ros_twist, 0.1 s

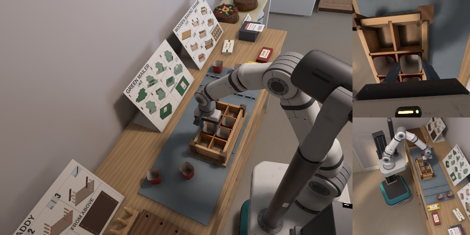R 284 431 97, -1 -2 -100, 22 97 -2, 59. Base. Camera -346 292 1033, 56 26 -79, 23 -96 -15

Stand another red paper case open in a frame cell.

twist: {linear: {x: 0.000, y: 0.000, z: 0.110}, angular: {x: 0.00, y: 0.00, z: 0.00}}
gripper: {position: 0.059}
cmd_vel: {linear: {x: 0.000, y: 0.000}, angular: {z: 0.00}}
